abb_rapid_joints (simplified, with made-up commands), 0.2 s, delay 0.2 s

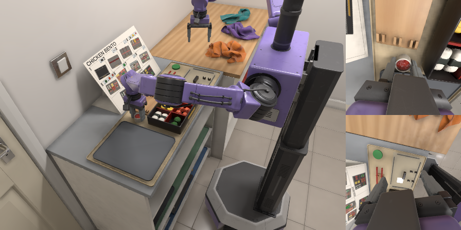R joints 159 39 25 109 110 85 -103, 464 -260 217, 0 0 -100, -93 -37 0, 94. L joints 111 31 46 79 -43 -74 -35, 584 225 28, 0 0 -100, -100 1 0, 41. Torso joints 738. Base. Camera 34 916 850, 34 -64 -69, -90 -43 -4
T_ROB_R: MoveAbsJ [158.8,38.8,24.8,109.1,109.7,84.5,-103.3], v10, fine, tool0;
T_ROB_R: g_MoveTo 94.0;
T_ROB_L: MoveAbsJ [110.8,31.1,46.0,79.5,-43.2,-74.4,-34.9], v10, fine, tool0;
T_ROB_L: g_MoveTo 41.3;
Set_torso [738.5];
Set_base [0.0,0.0,0.0];

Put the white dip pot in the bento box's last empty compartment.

T_ROB_R: MoveAbsJ [158.8,38.9,24.8,109.2,109.6,84.4,-103.2], v10, fine, tool0;
T_ROB_L: MoveAbsJ [112.7,32.0,47.2,80.6,-42.2,-77.3,-33.5], v40, fine, tool0;
T_ROB_L: g_MoveTo 38.2;
